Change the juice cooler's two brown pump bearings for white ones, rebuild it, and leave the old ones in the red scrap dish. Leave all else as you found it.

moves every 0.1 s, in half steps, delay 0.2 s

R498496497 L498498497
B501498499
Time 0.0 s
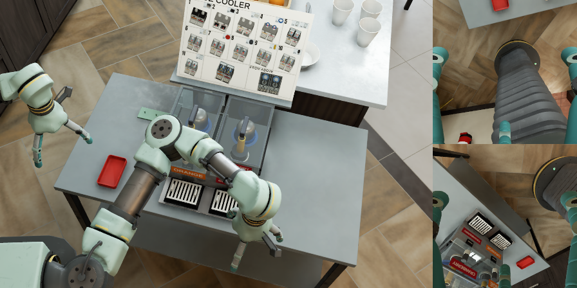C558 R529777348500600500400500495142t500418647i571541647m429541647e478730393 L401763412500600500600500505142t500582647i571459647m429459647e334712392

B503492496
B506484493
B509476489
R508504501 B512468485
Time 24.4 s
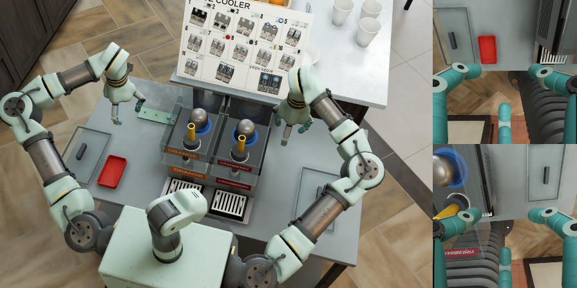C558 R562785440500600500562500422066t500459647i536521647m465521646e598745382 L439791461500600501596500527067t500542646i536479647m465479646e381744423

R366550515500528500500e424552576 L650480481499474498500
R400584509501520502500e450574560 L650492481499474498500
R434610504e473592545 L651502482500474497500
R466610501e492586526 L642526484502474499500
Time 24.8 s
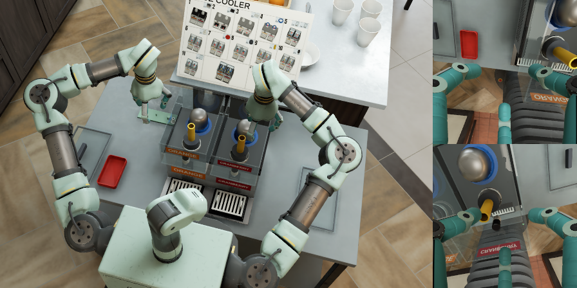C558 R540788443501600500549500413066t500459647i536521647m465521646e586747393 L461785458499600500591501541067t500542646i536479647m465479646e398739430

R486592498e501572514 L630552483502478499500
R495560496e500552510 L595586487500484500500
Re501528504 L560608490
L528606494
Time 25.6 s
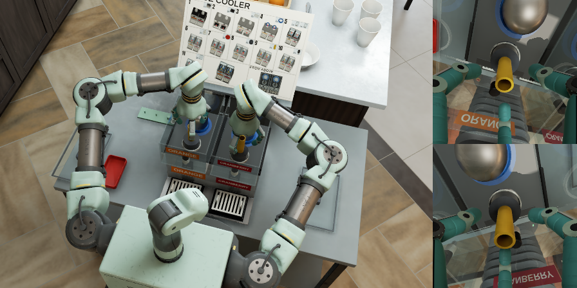C558 R531808444500600501544500410066t500459647i536521647m465521646e584763399 L491804455499600500583501556067t500542646i536479647m465479646e423751439

hold
hold
hold
hold
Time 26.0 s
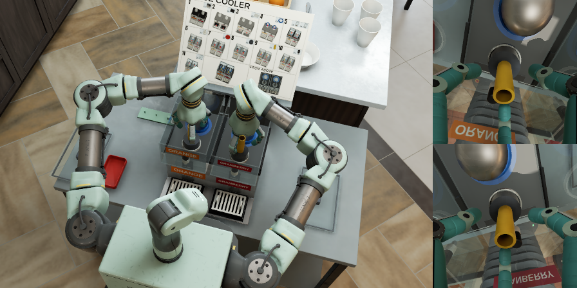C558 R531808444500600501545500410066t500459647i536521647m465521646e584763399 L491808455500600500583500556067t500542646i536479647m465479646e422754440

hold
R502520499 L496518498
R502542499 L497540500
R502562499 L496562501
R500570497 L497570500
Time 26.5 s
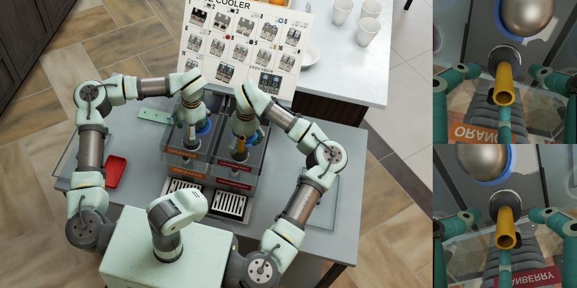C558 R531808444500600501545501410066t500459647i536521647m465521646e584763399 L491808455500600500583500556067t500542646i536479647m465479646e422754440

R500564497 L497566500
R500552497 L499552498
R500532497500500500500 L498534497
hold
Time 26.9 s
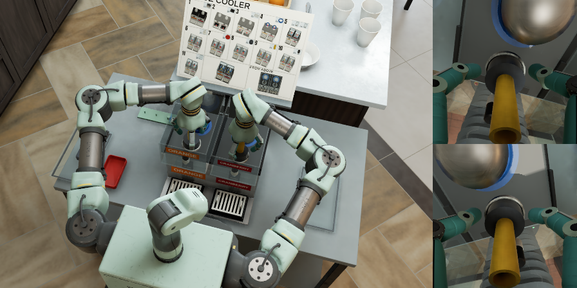C558 R532819445500600500545500410066t500459647i536521647m465521646e585769399 L490820456500600500583500556067t500542646i536479647m465479646e421761441

hold
hold
hold
Rt500505500i496497500m503498500 Lt500496500i496502499m503502500
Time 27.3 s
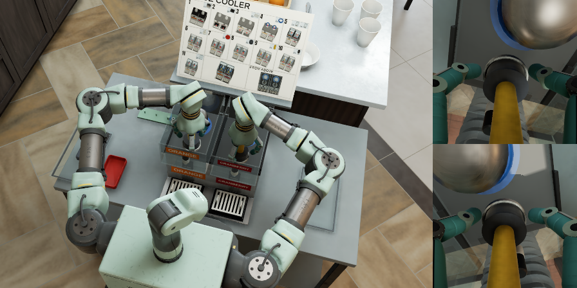C558 R532822445500600500545500410066t500459647i536521647m465521646e585772399 L490823455500600500583500556067t500542646i536479647m465479646e421764441

R499498498m504497500 Lt500495500i495503499
Rt500506500i496497500 Li496503500m503503500
Rt500506500i495497500m504498500 Lt500495500i496502500m503502500
Rt500506500m504498500 Lt500495500i496502500m503502500
Rt500506500i495497500m504498500 Lt500495500i496502500m504502500
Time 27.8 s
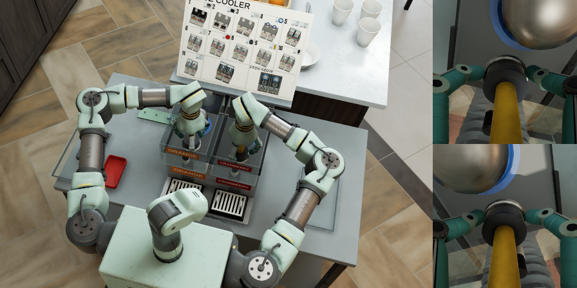C558 R532823445500600500545500410057t500464647i532518647m468519646e585772399 L490823455500600500583500556058t500537646i532482646m468481646e421764441

Rt500502499i498499499m502499500 Lt500501500i496502500
Rt500505498i493496498m506496498 Lt500498500i498501500m502501500
Rt500508497i489494496m510493497 Lt500494498i494504498m506503498
Lt500490497i491506497m509505497
R500496497i491494497 L500496497
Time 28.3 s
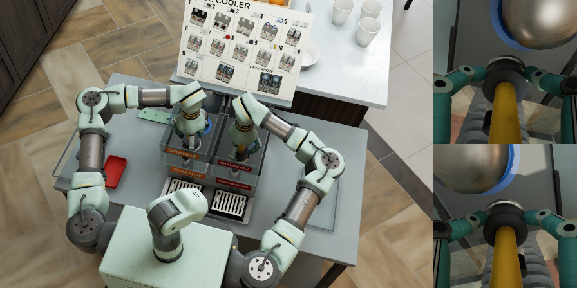C558 R532823445500600500545500410052t500467647i529517647m469518647e585772399 L490823455500600500583500556053t500535647i529483647m470483646e421764441

R499484496 L500484497t500493498m509506498
R499472496m510495497 L500472497
R498460497 L500460497
R499454498 L500454497i491505497m508506497
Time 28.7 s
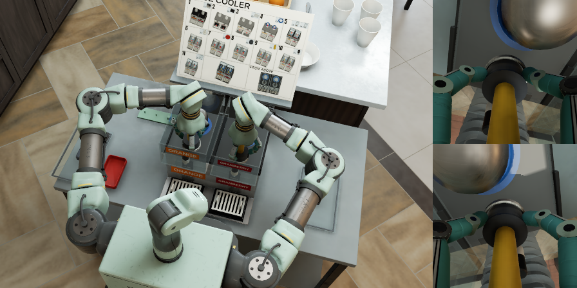C558 R532822445500600500545500410050t500468647i528516646m470517646e585772399 L490823455500600500583500556051t500533646i529483646m471482646e421763441

R499444498 L499444496
R499432498 L499430498
R499408498 L499406498
R502384496e484426499 L496384498
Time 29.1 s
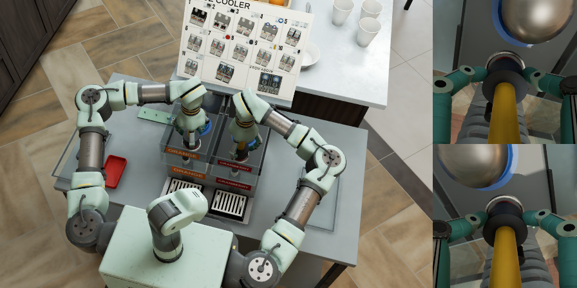C558 R532817445500600500545500410050t500468647i529516646m470518646e585768399 L490818455500600500583500556051t500533646i528483646m471483646e421759441

R513366490 L485366496
R530364483 L468364497
R560384470i491495497m509494497 L433384497
R589412456 L400412499
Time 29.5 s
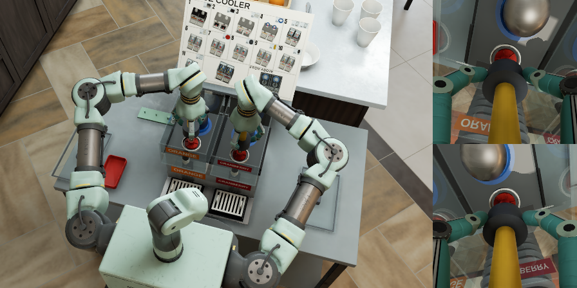C558 R532801445500600500545500410050t500468647i529516646m470518646e583757398 L490801456500600500583500556051t500533646i528483646m470483646e422749439

R615448447 L372448503
R626478441 L358478503
R629510442 L356510504
R624538443 L362538502
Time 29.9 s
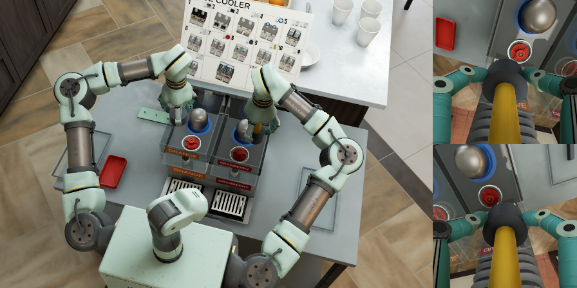C558 R543786440500600501545501411050t500468647i529516646m470518646e590747390 L478786456500600501583499556051t500533646i528483646m470483646e411739434

R606572451e576560434 L384574501
R585600460 L408602501
R557626473 L437626499498500501500
R534638482 L462638499
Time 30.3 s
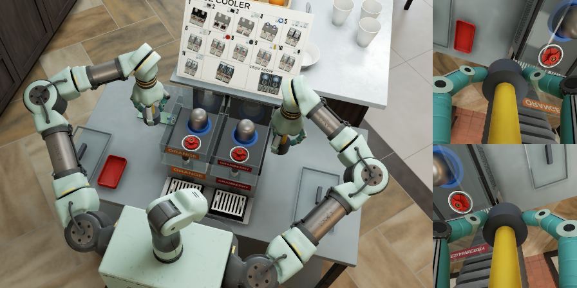C558 R562790431500600501545501410050t500468647i529516646m470518646e604750377 L457790457501600501583499556051t500533646i528483646m470483646e393743429

R516644491 L480644497
R505646494 L490646497
R501648494 L496648498
R499648496 L498648497
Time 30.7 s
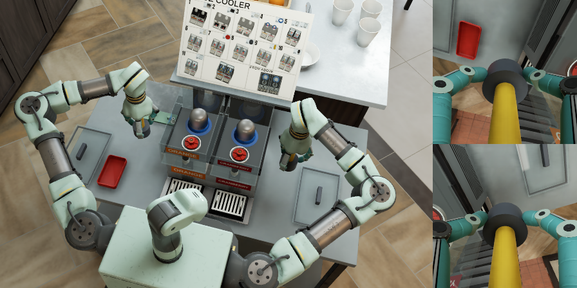C558 R570810428500600500545500410050t500468647i529516646m470518646e611764372 L449810458500600500583500556051t500533646i528483646m470483646e385755429

R499648496 L499648496
R500648497500500500500 L499648496
R499648496 L500648497
R499648496 L500648497
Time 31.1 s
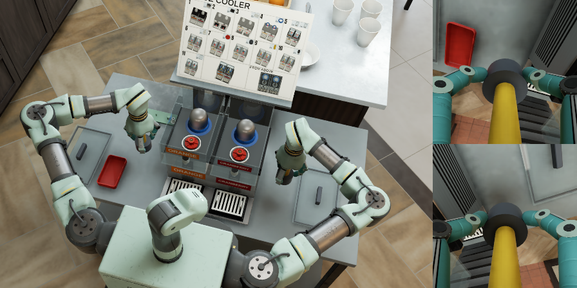C558 R570833428500600500544500410050t500468647i529516646m470518646e612777371 L448833458500600500583500556051t500533646i528483646m470483646e384768430

R499642496 L499642496
R500630497 L499632496
R500606497e482570499 L499606496
R498580497 L500582497
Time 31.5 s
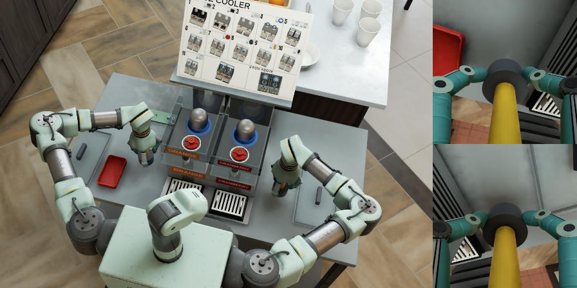C558 R570856428500600499544499410050t500468647i529516646m470518646e610790370 L449856458500600500583500556051t500533646i528483646m470483646e385781431

R499560498 L499560498
R499546498 L499546498
R500530497i491496497m509493497 L499530498
hold
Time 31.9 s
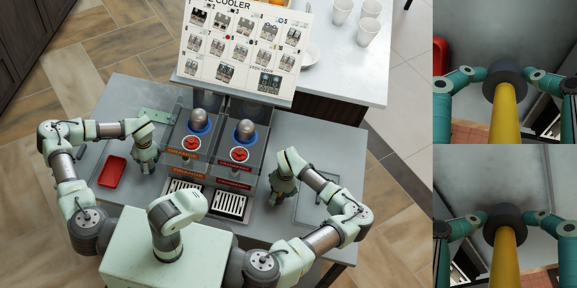C558 R570871428500600500545500410050t500468647i529516646m470518646e608799370 L449871457500600500583500556051t500533646i528483646m470483646e387790430

hold
hold
hold
Rt500506498i494496498m507495498 Lt500495499i494505498m507504498
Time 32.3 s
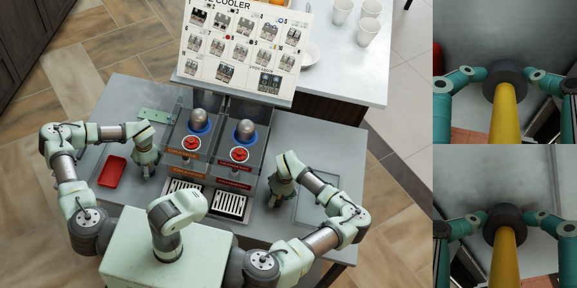C558 R570875428500600500545500410050t500468647i528517646m470517646e608802370 L449875457500600500583500556051t500533646i528483646m470483646e388792430

R499496498t500502499i498499499m502498499 L499494498t500498500i498502500m502502500
R499494498t500499500i501500500m499500500 Lt500501500i501499500m499500500
R499490498t500498500i502501500m498501500 L499490498t500502500i502498500m498499500
R499478498t500497500i503502500m498502500 L500480497t500503500i503498500m497498500
R500466497t500496500i504502500m497502500 L500466497500502500500t500504500i503498500m496498500
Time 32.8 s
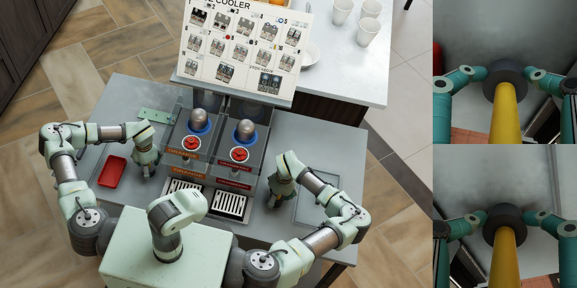C558 R570875428500600500544500410052t500467647i529517646m469517646e608802370 L449875458500600500583500556053t500534647i529483647m470483646e388792430

R500448497500498500500t500494500i504502500m496502500 L500448497t500504500i504498500m497498500
R500430497500496500500t500496500i503502500m498501500 L498428497500504500500t500503500
R500402497500494500500 L499402498500506500500
R499378498500494500500 L499378498500506500500t500501500
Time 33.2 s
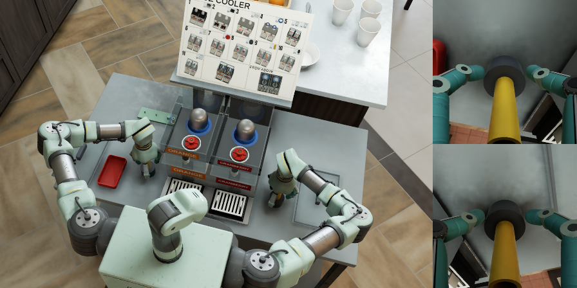C558 R570872428500600500545500410059t500463647i532519646m466519646e608799370 L449872458500600500583500556060t500538647i532481646m467481646e387790430

R498360497500492500500i501500500 L500360497500508500500
R498350497500492500500 L499350496500508500500i501500500
R499346496500492500500 L499348496500508500500
R500346497500492500500 L499346496500508500500
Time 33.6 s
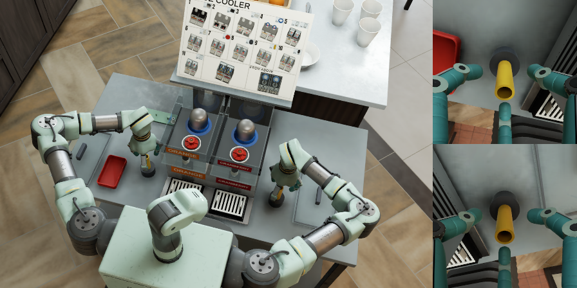C558 R570855428500600500547500412064t500460647i534520646m465520646e611790370 L449855458500600500585500553064t500540647i534480646m465480646e385781430

R499346496500492500500 L499346496500508500500
R498346497500492500500 L499346496500508500500
R498346497500492500500 L499346496498508501500
R496346498500492500500 L500346497498508501500
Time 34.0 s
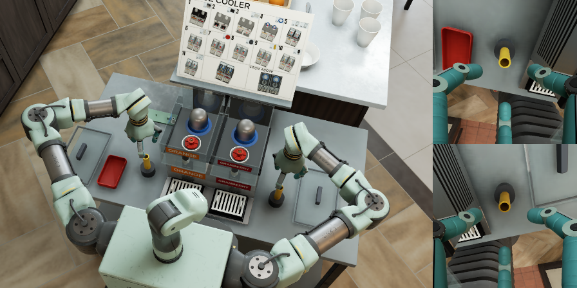C558 R570832428500600501551500414064t500460647i535520646m465520646e612777371 L449832457500600501587499549064t500540647i535480646m465480646e383768430

R490348500499492498500 L510346497498508501500
R479350505497492500500 L522350496500508500500
R458360514500490500500 L545360494500510500500
R435374526500490500500 L570374493500510500500
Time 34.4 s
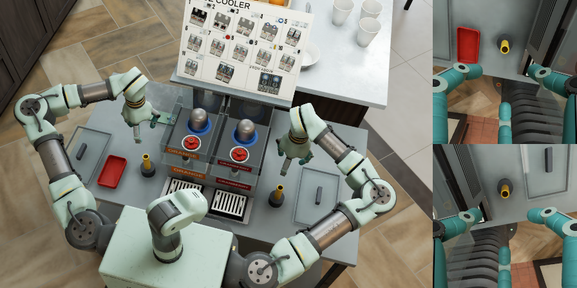C558 R570809428500600501555501416064t500460647i535520646m465520646e611762371 L449809457500600500589500546064t500540647i535480646m465480646e384755428

R407402536500490500500 L598402492500510500500
R387432546500490500500e412454583 L623432491500510500500
R372462553500490500500e404476592 L638464492500510500500
R366490555500490500500 L646490492500510500500
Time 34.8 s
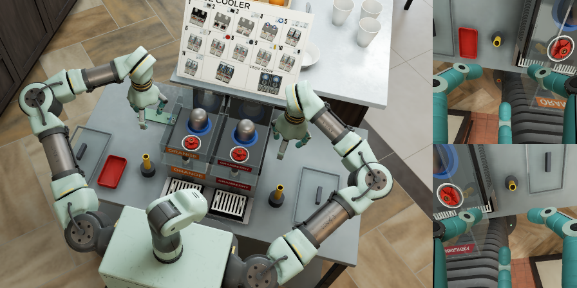C558 R562789431500600500559500419064t500460647i535520646m465520646e604749377 L457790457500600500591500541064t500540647i535480646m465480646e393742429

R372524553500492500500 L637524490500508500500
R386558545500494500500 L622556489500508500500
R417590532501496502500 L588592492
R447612519 L555612494
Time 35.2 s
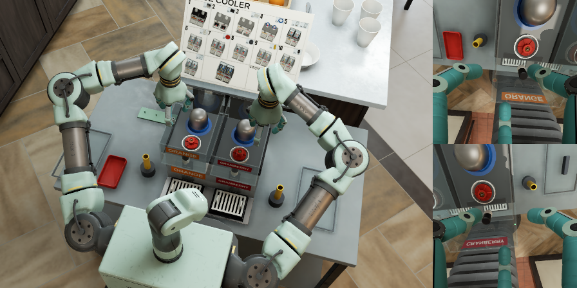C558 R543786440501600500563500422064t500460647i535520646m465520646e589746391 L479786456500600500593500536064t500540647i535480646m465480646e413738434

R473608507 L526608495
R488590501 L512590496502500499500
R496556498 L502556496
L499530496
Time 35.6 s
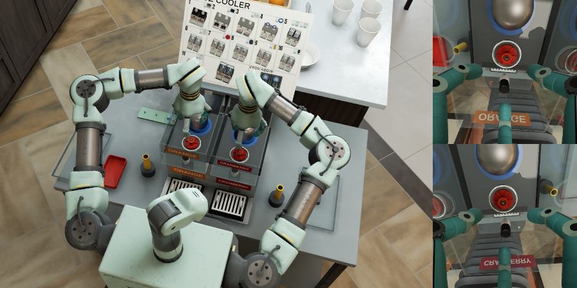C558 R532801444500600500564500424064t500460647i535520646m465520646e583756398 L490801455499600500594501534064t500540647i535480646m465480646e422747438

R499510496
hold
hold
hold
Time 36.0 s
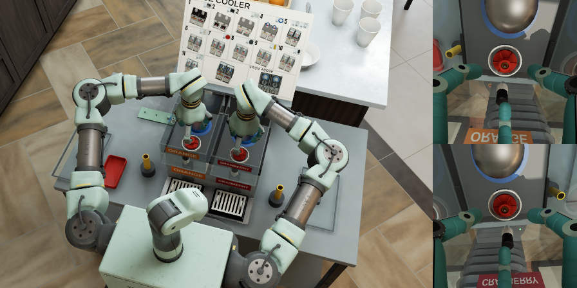C558 R532808444500600500564500423064t500460647i535520646m465520646e584761399 L490809455500600500594500534064t500540647i535480646m465480646e422752439

hold
hold
R499520498t500508500i493496500m507496500 L500518500t500491500i493504500m507504500
R500542500502498499500t500512500i490494500m510495500e499538506 L500542500t500488500i490506500m510506500e503538508
R502564499t500512500i490494500m510495500e499552506 L500562500t500488500i490506500m510506500e503552510
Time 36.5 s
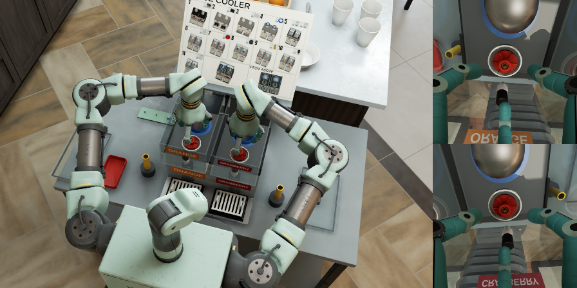C558 R532809444500600500564500424064t500460647i535520646m465520646e584761399 L490809455500600500594500534064t500540647i535480646m466480646e422752439

R502570499t500502500i499499500m502499500e502554503 L500570500t500498500i498501500m502501500
R502564499500500500500t500505498i494497498m506497498e501550504 L500564500t500495498i493503498m506504498
R500552497t500501500i499500500m501499500 L499554498t500499500i499500500m501500500
R499532496t500504499i496498499m504498499 L499532498t500495499i495503499m505503499
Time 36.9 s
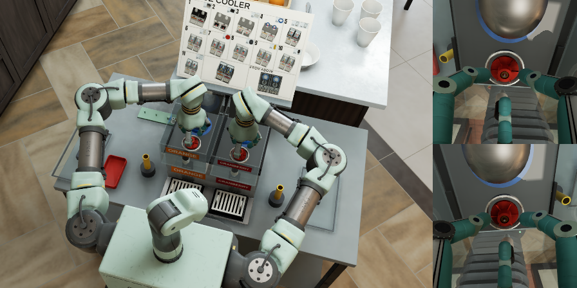C558 R532818445500600501565500424044t500471647i526515646m474515646e585767399 L491818455500600500594500534043t500529647i526485646m474485646e422758441

R499518496t500506499i493496498m506496498 Lt500494499i493504498m507504498
Rt500499501i501500501m499501501 Lt500501500i500500501m500500501
Rt500502500i498499500m502499500 Lt500498499i497502499m503502499
Rt500498501i502501502m499501502 Lt500502502i503499502m497498502
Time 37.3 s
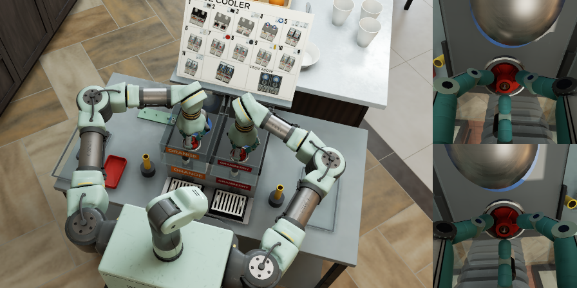C558 R532823444500600500565500424034t500475646i522513645m478513645e585772399 L491823456500600500594500534032t500524646i521488645m479488645e422762441

Rt500502499i498499499m502499499 Lt500501501
Rt500503501i498499501m501499501 Lt500499501i499501501m501501501
Ri497498501m503498501 Lt500495500i496502500m504502500
Rt500503501 Li495502500
Rt500505500i496498500m504498500 Lt500495500i495502500m504502500
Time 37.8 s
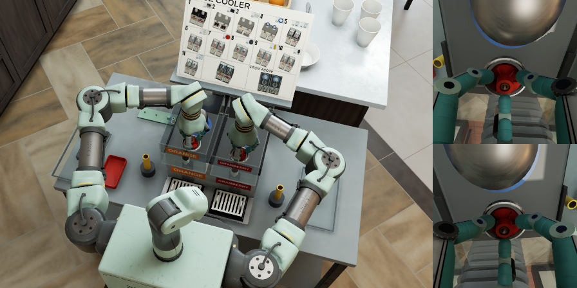C558 R532824445500600500565500424031t500477646i520512646m479512646e585772399 L491824456500600500594500534032t500524647i521488647m479488647e421762441

Rt500506500i495497500m505497500 Lt500495500i496502500m504502500
Rt500506500i495497500m505497500 Lt500495500i496503500m504502500
Rt500506500i495497500m505497500 Lt500495500i496503500m504503500
Rt500500499i495497499m501500499 Lt500499499i498501499m501501499
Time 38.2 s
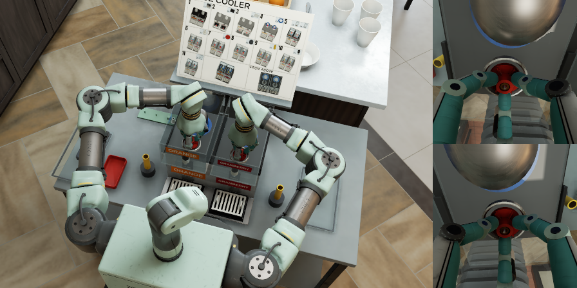C558 R532824445500600501565500424020t500483647i516509647m483510647e585772399 L491824456500600500594500534020t500517647i515491647m484490647e421762441

Rt500504498i496498498m505497498 Lt500496498i494503497m505503497
Rt500508496i492496495m509495495 Lt500492496i490506494m510505495
R499496498t500508497i493496496 Lm510506495
R499484498m508495496 L500484497
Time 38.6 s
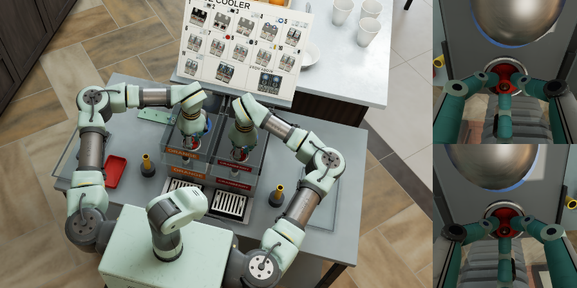C558 R532823445500600500565500424018t500484647i514508647m484509647e585772399 L491824456500600500594500534018t500516647i514492647m485491646e421762441

R498472497t500506497 L500472497
R499460496 L500458497
R499454496 L499452496
R500446497 L498440497
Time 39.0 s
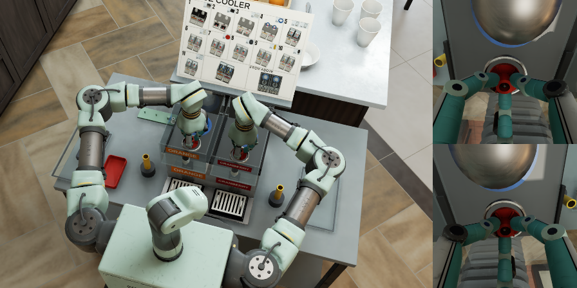C558 R532822445500600500565500424016t500485647i514508647m485509647e585771399 L491822456500600500594500534016t500516647i514492646m485492646e422761441

R499434498 L498424497
R499410498 L499398498
R500386497 L497374500
R509368498 L485360506
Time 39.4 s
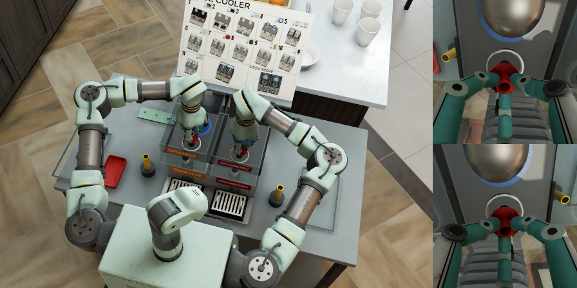C558 R532814445500600501565500424016t500485647i514508647m485509647e585766399 L490813456500600500594500534016t500516647i514492646m485492646e421756441

R521362502 L467360519
R553378508 L437386542
R584402515e515434469 L410420564
R614436520e529458466 L391454581
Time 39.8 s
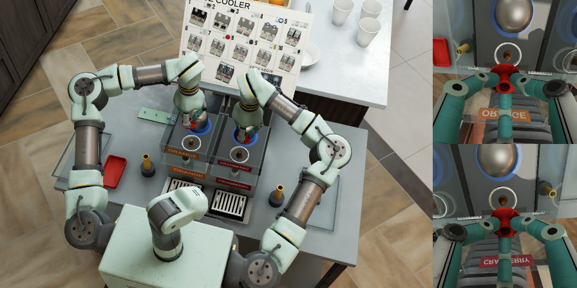C558 R533797445500600501565500424016t500485647i514508647m485509647e584753398 L489795457500600501594500534016t500516647i514492646m485492646e421743437

R631464525 L381480588m509504496
R641490525 L380506589
R643508526 L383530587
R637532523 L394564576
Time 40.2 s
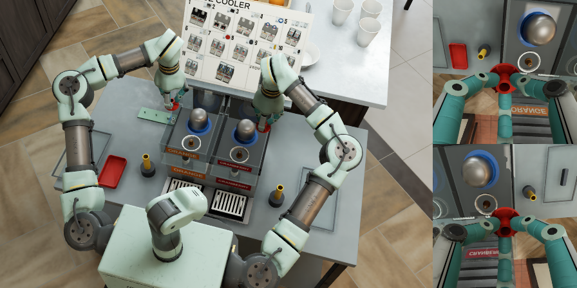C558 R550785448500600500565500424016t500485647i514508647m485509647e587744392 L472786470500600500594500534016t500516646i514492646m485492646e413737434

R627556520 L410592564
R604588515 L436620545
R580610513 L459638528
R550630507 L480648513
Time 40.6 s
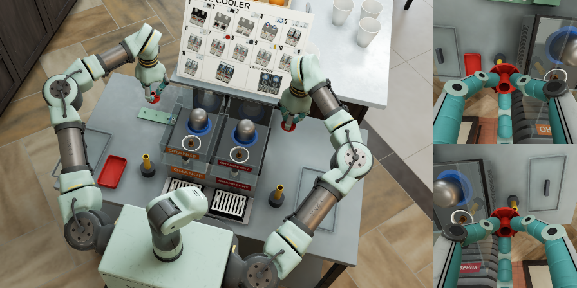C558 R571790452500600500565500424016t500485647i514508647m485509647e594745387 L457795482500600500594500534016t500516646i514492646m486491646e405742434

R530638503 L490652503
R513644498e515602506 L496652498
R505646496 L498654497e498604511
R500646497 L499654496
